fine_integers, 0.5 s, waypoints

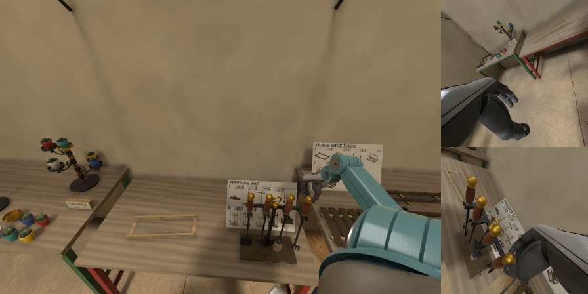R 235 -672 1081, -18 7 -98, 92 -34 -20, 18, tips 14 29 124, 21 64 125, 4 60 124. L 94 420 933, 0 0 -100, -100 0 0, 49, tips 15 -15 124, 21 -79 126, 4 -79 125. Base. Head -41 33. Camera 81 -58 1656, 64 -55 -54, -65 -76 0
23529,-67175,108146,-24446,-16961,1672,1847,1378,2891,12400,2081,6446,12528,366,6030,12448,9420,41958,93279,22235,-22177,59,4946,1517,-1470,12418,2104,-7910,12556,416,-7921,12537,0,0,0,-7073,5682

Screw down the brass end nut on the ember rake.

23761,-67438,108046,-29475,-943,100,354,1713,4166,12089,2117,5703,12318,383,5870,12390,9468,41962,93262,22232,-22173,57,4942,1529,-1417,12418,2101,-7919,12554,420,-7927,12533,5,-1,0,-7063,5682
